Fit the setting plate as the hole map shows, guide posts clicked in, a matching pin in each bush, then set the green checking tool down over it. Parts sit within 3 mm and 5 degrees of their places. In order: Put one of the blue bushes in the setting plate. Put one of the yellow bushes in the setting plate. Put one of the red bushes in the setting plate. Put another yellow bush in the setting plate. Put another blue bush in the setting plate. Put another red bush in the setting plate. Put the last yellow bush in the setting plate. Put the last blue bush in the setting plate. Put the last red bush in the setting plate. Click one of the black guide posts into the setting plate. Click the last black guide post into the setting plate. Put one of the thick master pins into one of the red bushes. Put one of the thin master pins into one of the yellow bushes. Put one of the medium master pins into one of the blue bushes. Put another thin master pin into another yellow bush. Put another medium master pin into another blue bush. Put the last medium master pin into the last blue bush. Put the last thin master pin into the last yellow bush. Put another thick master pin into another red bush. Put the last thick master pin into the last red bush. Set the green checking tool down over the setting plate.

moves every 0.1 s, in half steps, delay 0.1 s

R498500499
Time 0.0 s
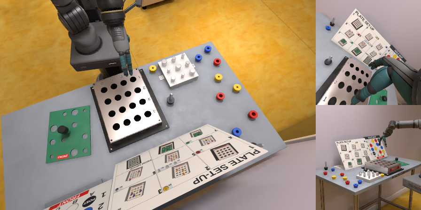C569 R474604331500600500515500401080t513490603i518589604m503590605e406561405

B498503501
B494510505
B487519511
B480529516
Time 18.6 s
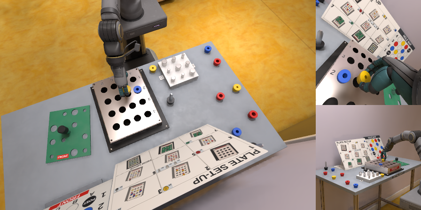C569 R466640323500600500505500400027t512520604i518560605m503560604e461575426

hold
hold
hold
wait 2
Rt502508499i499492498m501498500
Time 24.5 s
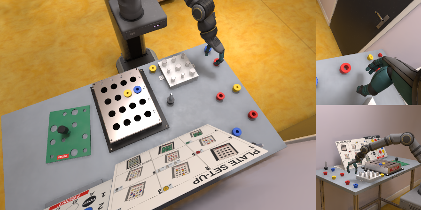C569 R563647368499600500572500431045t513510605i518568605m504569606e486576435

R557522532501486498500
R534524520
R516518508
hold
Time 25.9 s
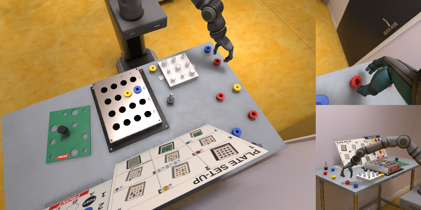C569 R573651373500600500577500436045t513510605i518568605m504569606e492580434

hold
R497514501
R497530501
R497546501
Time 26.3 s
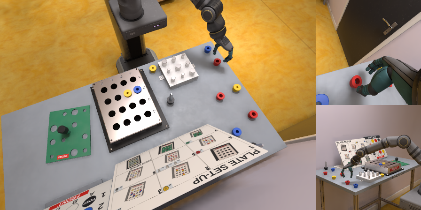C569 R572652373500600500577500436045t513510605i518568605m504569606e492580434

R500550500t500503500i500497500m500497500
R500546500t500509500i500491500m500491500
R498536499t500512500i500488500m500488500
R498522499t500502500i499499500m500499500
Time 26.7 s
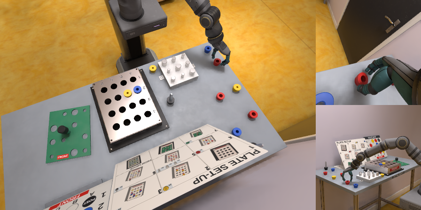C569 R573659373500600500577500436035t513515605i518563605m504563606e493582432

Rt501506499i499497499m500498499
Rt501509498i499494499m500498499
Rt501511498m500495499
Ri500493499
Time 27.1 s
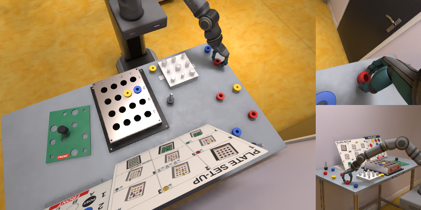C569 R572662373500600500577500436028t513519604i517560605m504560605e494583432

Rt501510498i500492498
R496488499
R494468498
R473446491500504500500
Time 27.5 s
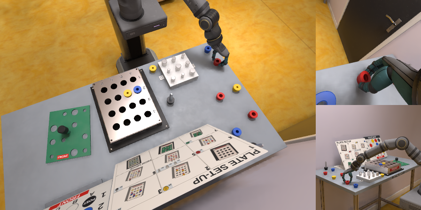C569 R572661373500600500577500436027t513519604i518559605m504559605e494583432

R439432480500512500500
R401434467500522500500
R375442458500528500500
R361452454500532500500
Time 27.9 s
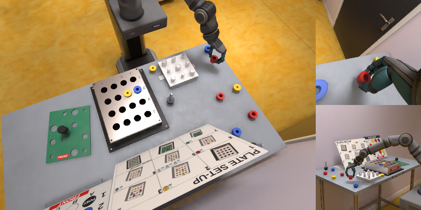C569 R563651370500600500573500431027t513519604i518559605m504559605e489578434

R356460452500534500500
R352468451500534500500
R352476451502534501500
R351482448501534503500
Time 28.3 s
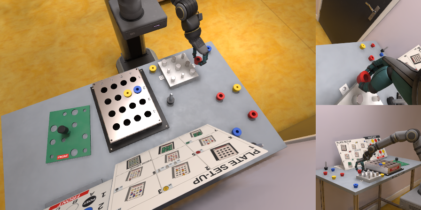C569 R538645362501600500557499418027t513519604i518559605m504559605e476569440

R351484448501534503500
R350486450499534502500
R348486450500534500500
R348486450500534500500
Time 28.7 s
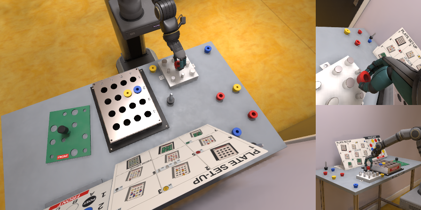C569 R517643355500600500544500410027t513519604i518559605m504559605e471567442

R350486450502534501500
R350486450502534501500
R350488450500534500500
R351488448499534502500
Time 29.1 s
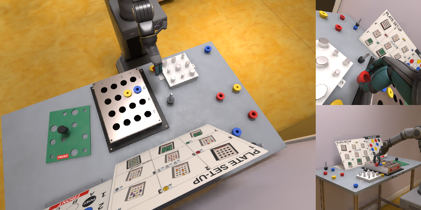C569 R494641347500600500526500404027t513519604i518559605m504559605e466565443

R351488448499534502500
R353488449499534502500
R352488451500534500500
R361490454500532500500
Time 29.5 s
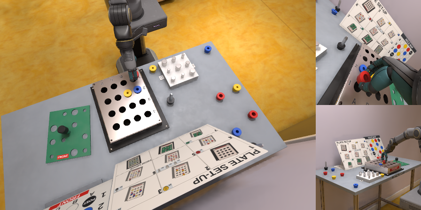C569 R471639340500600500508500400027t513519604i518559605m504559605e463566440

R379496460500528500500
R407506469500522500500
R439516480
R466520489499508502500
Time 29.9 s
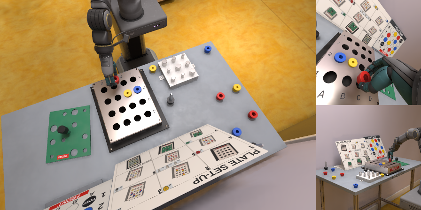C569 R452639334501600500493500400027t513519604i518559605m504559605e459569435

hold
hold
hold
hold
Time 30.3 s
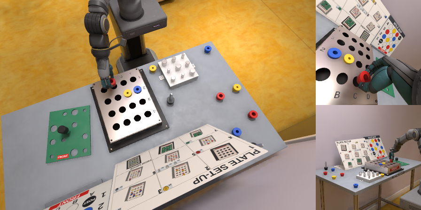C569 R449641333500600500491500400027t513519604i518559605m504559605e459570433

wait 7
R500500500
hold
hold
R500510500
R500522500
R500528500
R500526500
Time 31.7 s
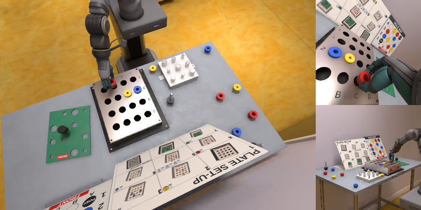C569 R449643333500600500491500400027t513519604i518559605m504559605e459570433

R500524500
R500520500t500510498m500497499
hold
hold
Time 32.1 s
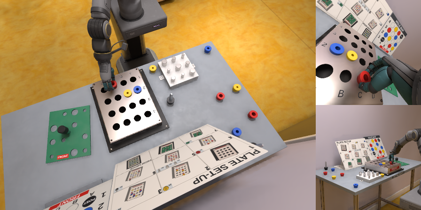C569 R449646333500600500491500400027t512519604i518559605m504559605e459571431

R500502500
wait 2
R500504500
R500508500t501508498i500495499m500498499
R500510500t500503500i500498500m500499500
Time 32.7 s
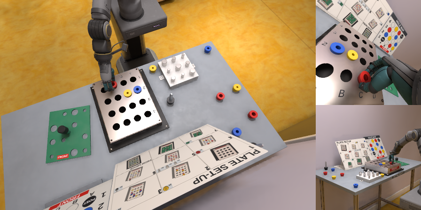C569 R449647333500600500491500400027t512519604i518559605m503559605e459571431

Rt500499500i500501500m500501500
Rt500499500i500501500m500502500
Rt500498500i500502500m500502500
Rt500498500i500502500m500503500
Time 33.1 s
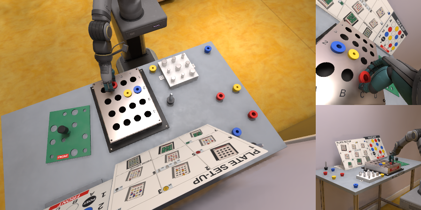C569 R449648333500600500491500400030t512518605i518561605m503560605e459571431

Rt500495500i500505500m500506500
Rt501494500i500506500m500506500
Rm500505500
hold
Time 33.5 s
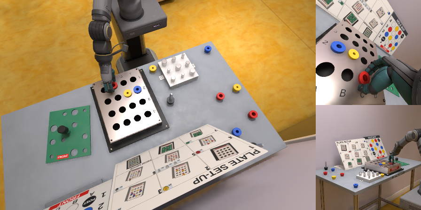C569 R449648333500600500491500400039t512514605i518565605m503565605e459571431

hold
R500482500
R507464504500498500500t500499500i500501500m500501500
R534454524500488500500
